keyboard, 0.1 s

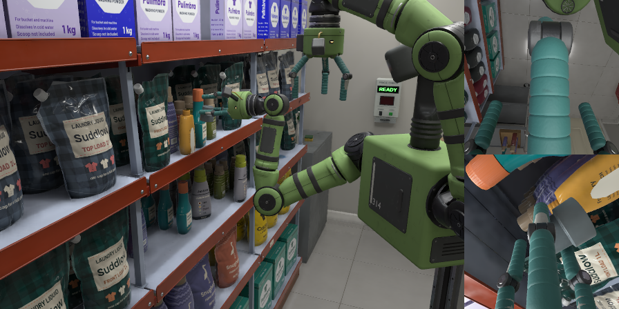R -80 211 1291, -91 8 41, 7 100 -4, 45. L 192 131 909, 0 100 0, 98 0 18, 102. Camera 710, 0 27 96, 100 0 0

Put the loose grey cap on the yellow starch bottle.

R> a2 r5 s1 i1 j2 x6
